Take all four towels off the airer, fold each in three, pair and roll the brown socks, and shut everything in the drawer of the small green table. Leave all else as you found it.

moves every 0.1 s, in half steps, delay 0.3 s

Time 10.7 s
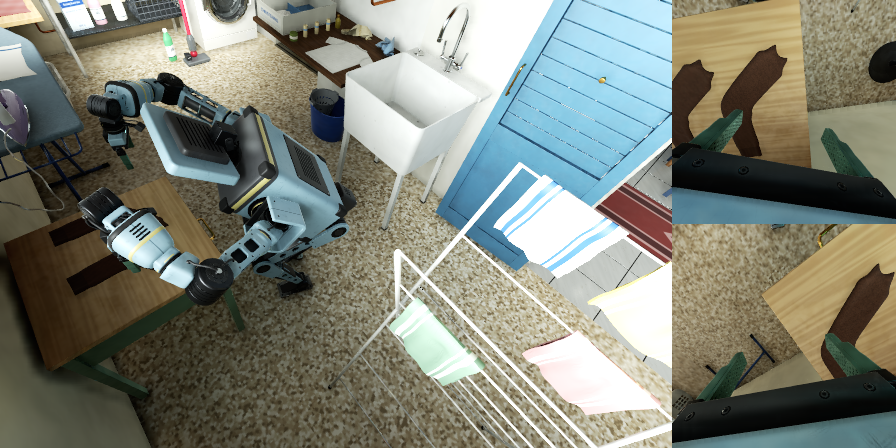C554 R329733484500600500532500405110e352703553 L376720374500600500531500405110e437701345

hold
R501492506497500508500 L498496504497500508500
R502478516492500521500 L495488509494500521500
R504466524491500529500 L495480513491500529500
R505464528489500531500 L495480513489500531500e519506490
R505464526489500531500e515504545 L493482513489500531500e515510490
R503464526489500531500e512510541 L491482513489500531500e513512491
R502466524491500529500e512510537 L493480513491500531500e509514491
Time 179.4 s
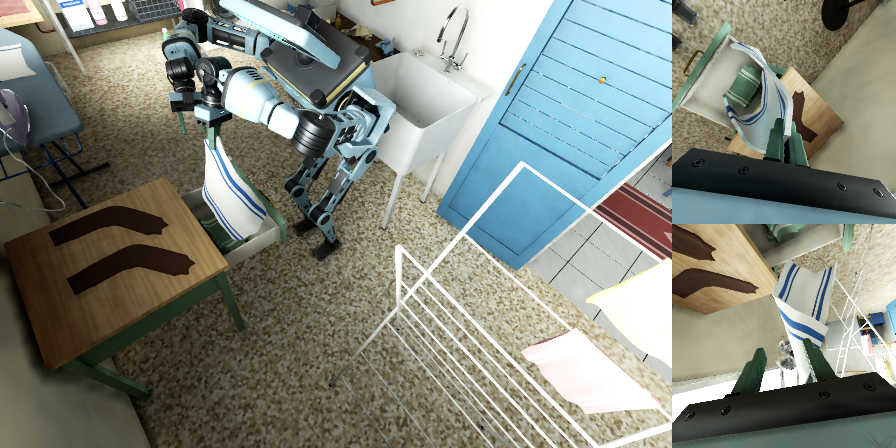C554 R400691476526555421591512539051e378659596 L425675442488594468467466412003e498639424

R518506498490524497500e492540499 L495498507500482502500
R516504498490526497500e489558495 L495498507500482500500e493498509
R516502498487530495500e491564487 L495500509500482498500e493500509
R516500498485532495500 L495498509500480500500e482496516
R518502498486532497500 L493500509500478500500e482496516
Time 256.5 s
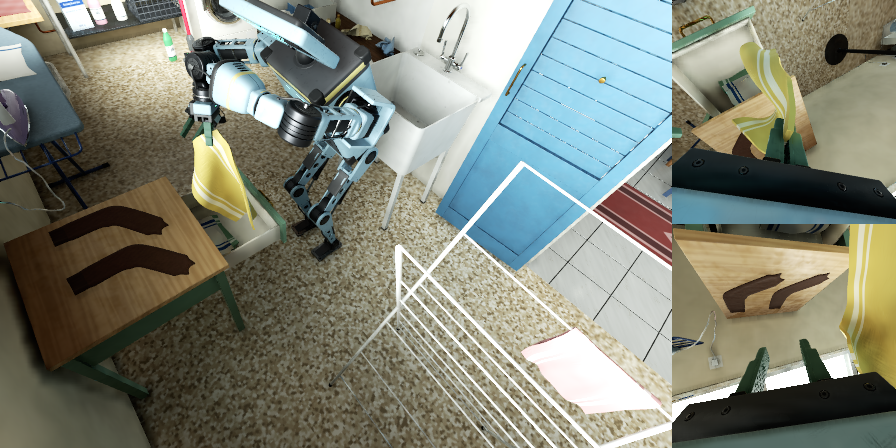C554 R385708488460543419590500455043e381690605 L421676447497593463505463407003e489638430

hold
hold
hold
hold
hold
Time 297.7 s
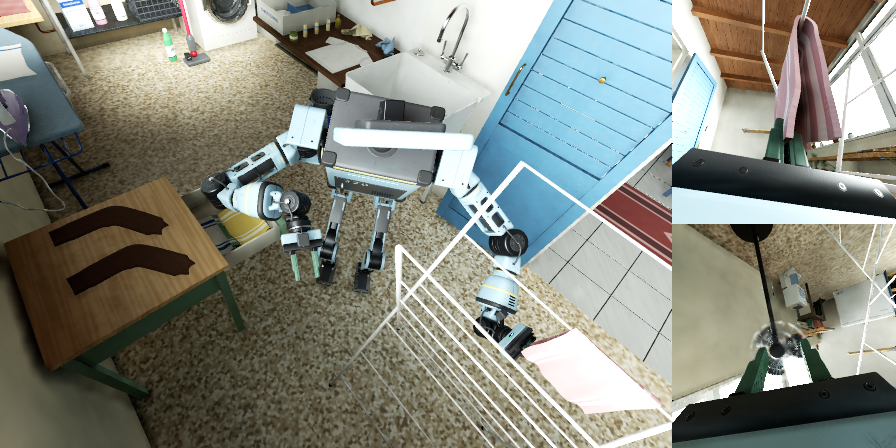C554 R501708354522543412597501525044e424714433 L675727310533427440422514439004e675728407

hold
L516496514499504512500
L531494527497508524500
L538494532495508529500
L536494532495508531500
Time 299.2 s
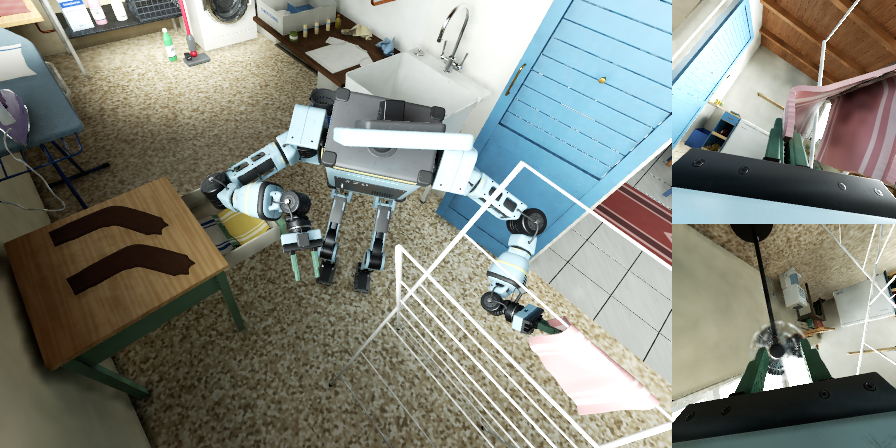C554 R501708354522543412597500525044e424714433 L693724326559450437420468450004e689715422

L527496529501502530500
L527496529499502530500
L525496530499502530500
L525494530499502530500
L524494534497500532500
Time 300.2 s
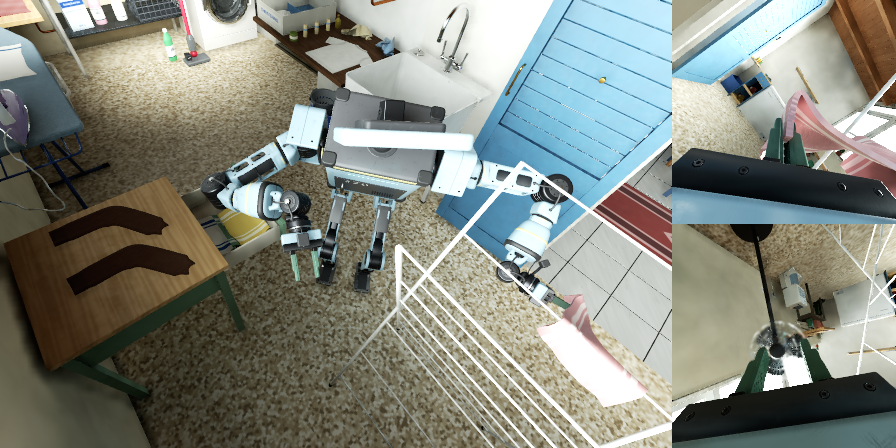C554 R501708354522543412597501525044e424714433 L707722343575489435448428454004e697684434

L518494538494498535500
L518494538495498533500
L518492536495498533500
L518492536494498535500
L518494538494498535500
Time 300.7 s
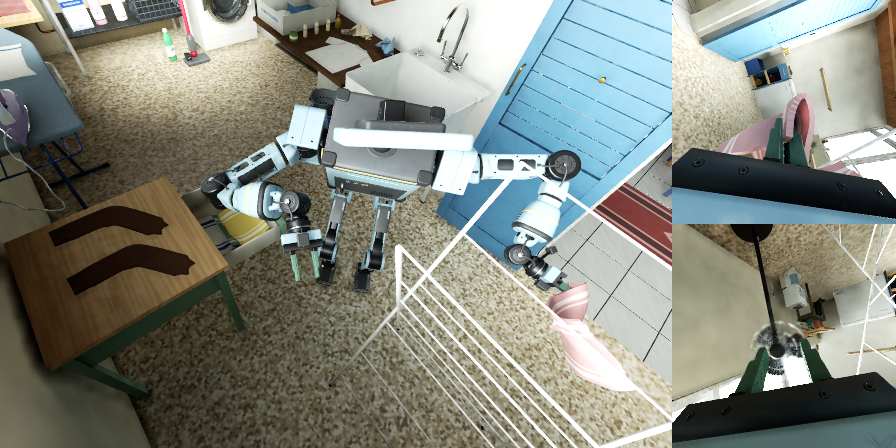C554 R501708354522543412597500525044e424714433 L712720354576509436475413458004e696668444

L518494540494498535500
L515492545498496534500
L509492551502496534500
L508490555504496534500
L508492555504496536500
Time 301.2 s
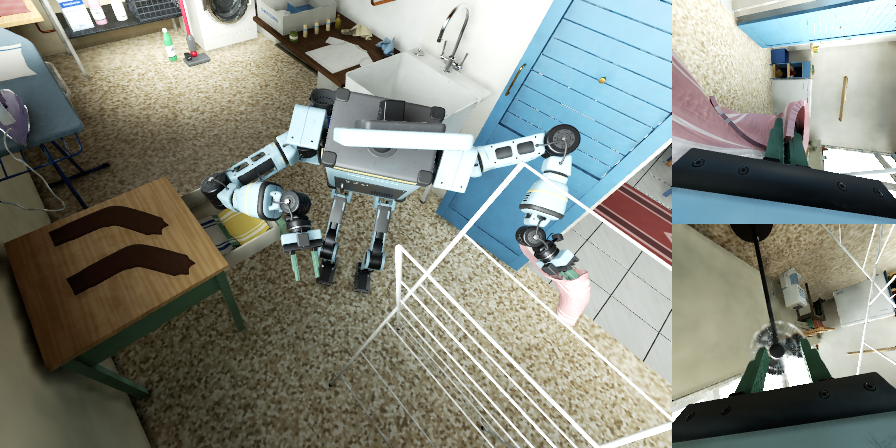C554 R501708354522543412597500525044e424714433 L717718364571529436504407463004e691654458

L508492555502496536500
L508492553502498534500
L507490546501498530500
L506492540502496524500e469474527
L506492534502496522500e487508546
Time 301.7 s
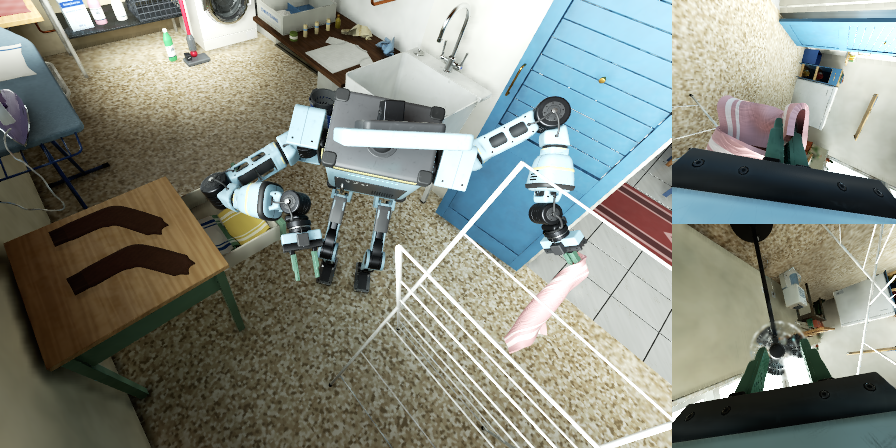C554 R501708354522543412597500525044e424714433 L719716378560552439535414462004e681641473

L502496522501500514500e498518540
hold
L500500500500500502500
hold
hold
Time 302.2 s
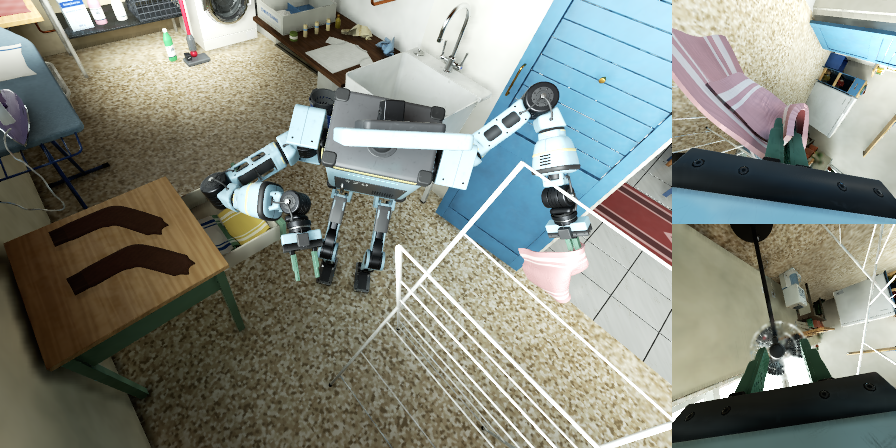C554 R501708354522543412597501525044e424714433 L720714388549564441553424462004e674638483

hold
hold
hold
hold
hold
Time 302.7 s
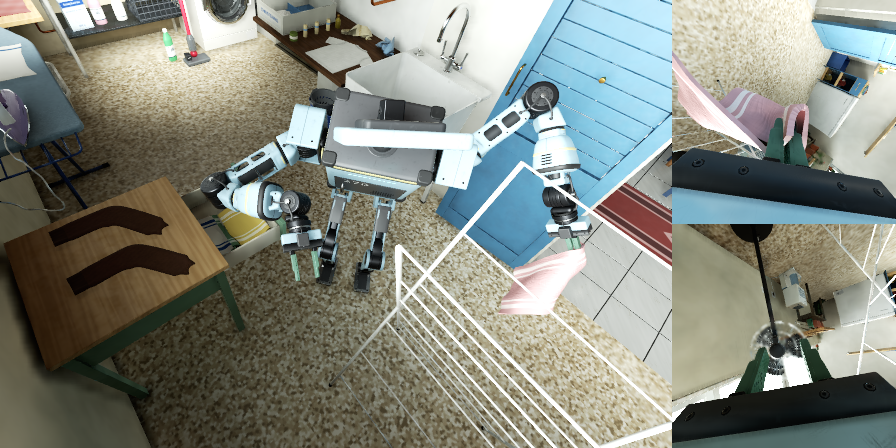C554 R501708354522543412597501525044e424714433 L721714388548564441553425462004e674638483

hold
hold
hold
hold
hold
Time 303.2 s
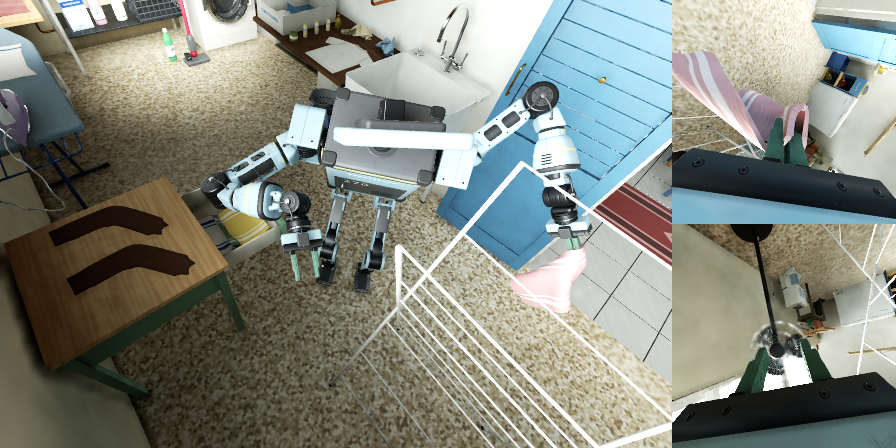C554 R501708354522543412597501525044e424714433 L721714388548564441553425462004e674638483

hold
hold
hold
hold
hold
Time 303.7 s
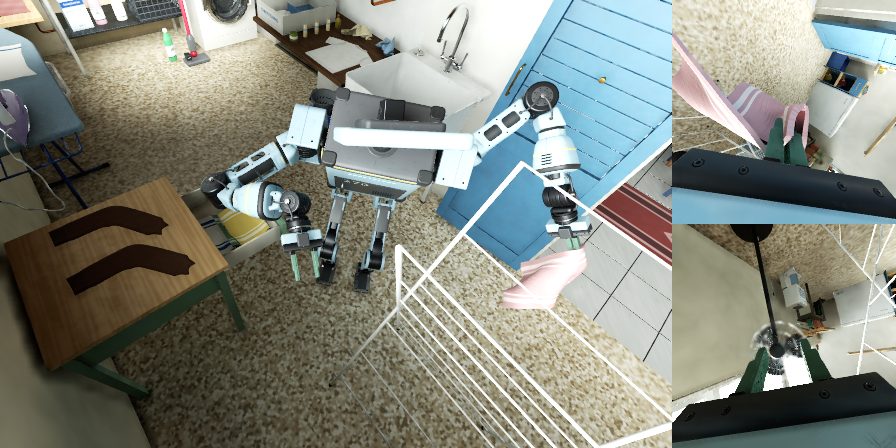C554 R501708354522543412597501525044e424714433 L720714388548564441553425462004e674638483

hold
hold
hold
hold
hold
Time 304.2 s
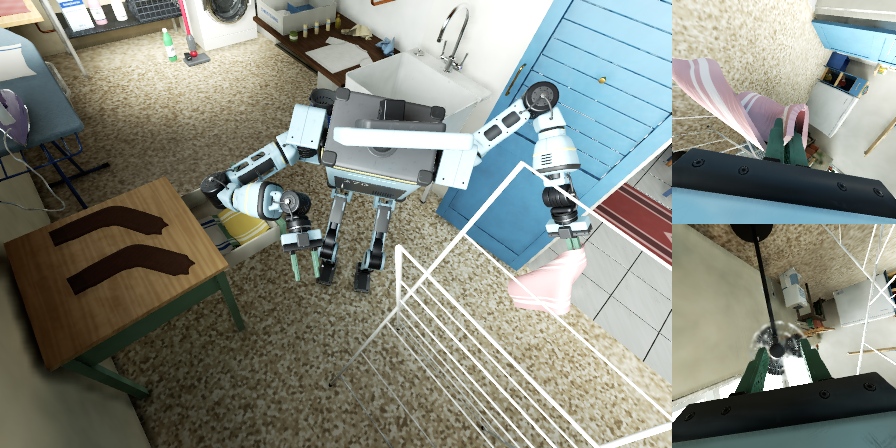C554 R501708354522543412597501525044e424714433 L720714388548564441553425462004e674638483

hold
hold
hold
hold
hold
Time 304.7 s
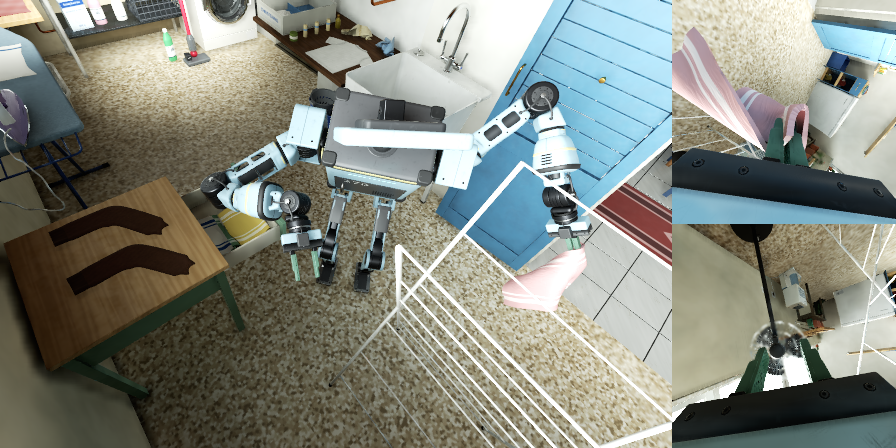C554 R501708354522543412597501525044e424714433 L720714388548564441553425462004e674638483

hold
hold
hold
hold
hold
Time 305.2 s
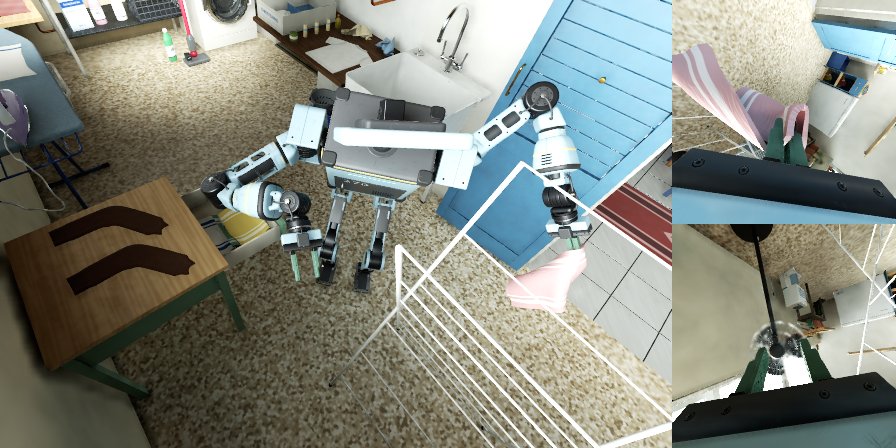C554 R501708354522543412597501525044e424714433 L720714388548564441553425462004e674638483

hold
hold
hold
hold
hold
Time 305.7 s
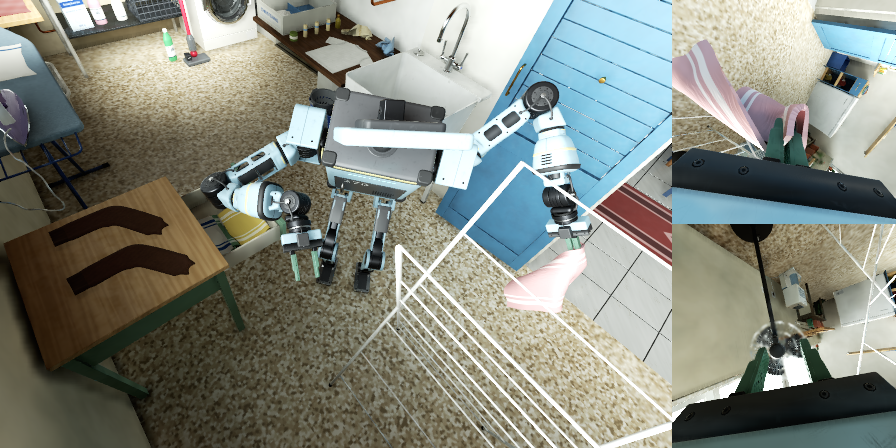C554 R501708354522543412597501525044e424714433 L720714388548564441553425462004e674638483

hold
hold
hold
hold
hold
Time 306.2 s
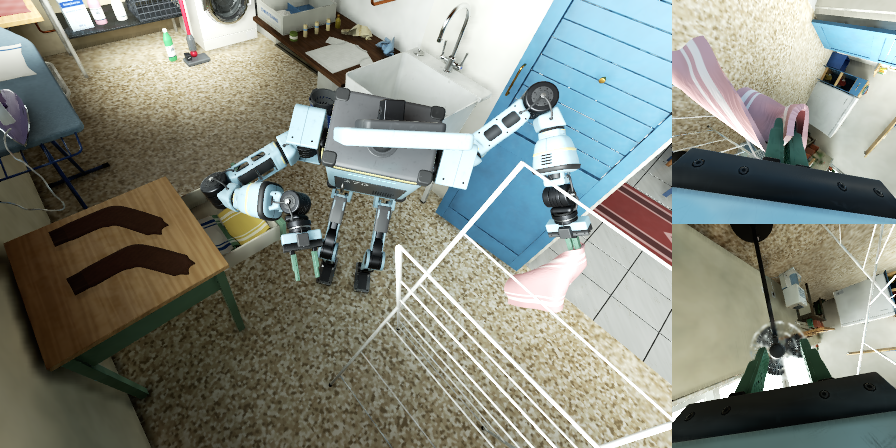C554 R501708354522543412597501525044e424714433 L720714388548564441553425462004e674638483

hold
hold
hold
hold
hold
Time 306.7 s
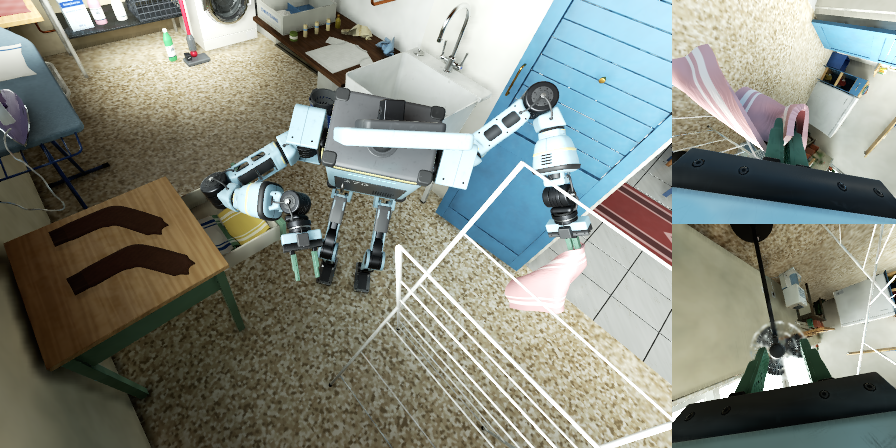C554 R501708354522543412597501525044e424714433 L720714388548564441553425462004e674638483

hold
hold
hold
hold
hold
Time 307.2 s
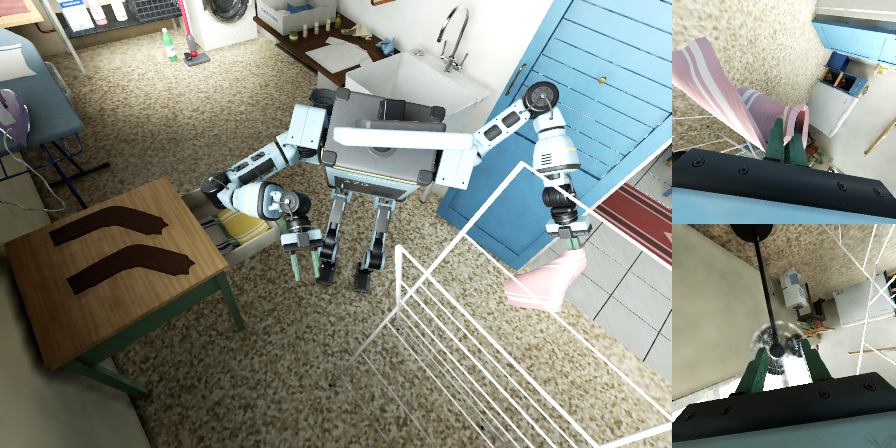C554 R501708354522543412597501525044e424714433 L720714388548564441553425462004e674638483

L495502507509498505500e503512512
L487506513515498512500e504516518
L480508518520500518500e501508510
L478508520522502520500e498498500
L476510521524502520500e502500498
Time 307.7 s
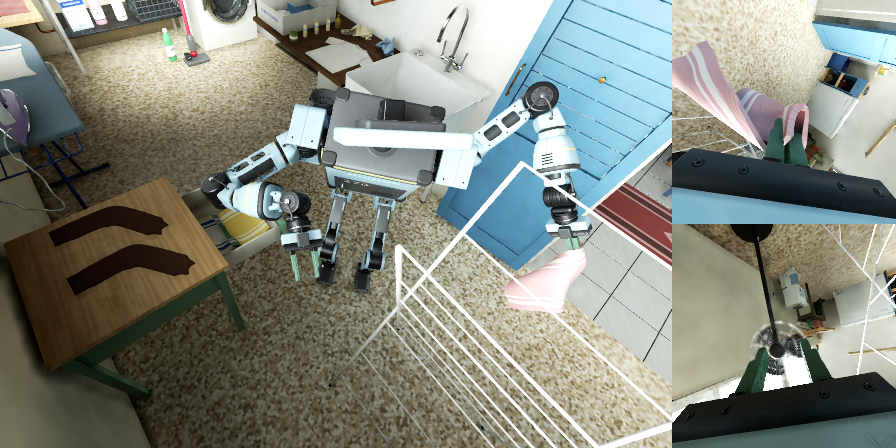C554 R501708354522543412597500525044e424714433 L720715389548566443554426460004e674639484

L476510521524502520500e508512501
L476510521524500520500e517524504
L478508520524500520500e520530502
L476508521524500522500e524530499
L476506521524502522500e524530496
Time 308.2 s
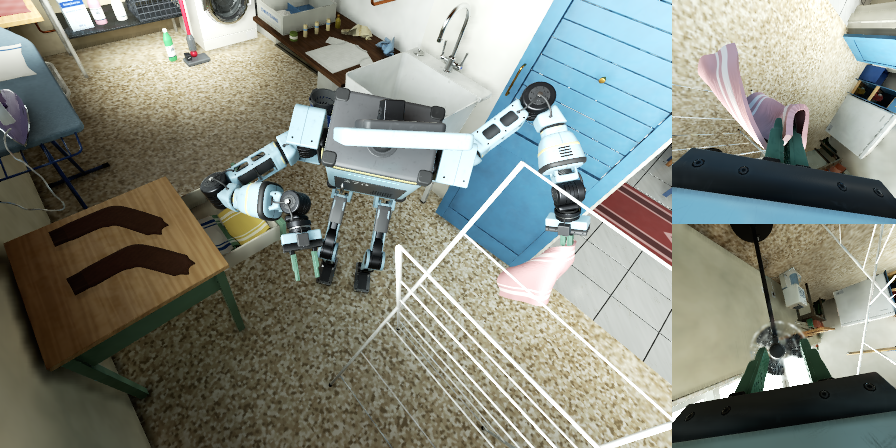C554 R501708354522543412597500525044e424714433 L714717394535584458565446446004e675640486

L476506523524502520500e523530492
L476506523524500520500e525532487
L476506523524500520500e520522484
L476506521526500519500e516506476
L476504523526502519500
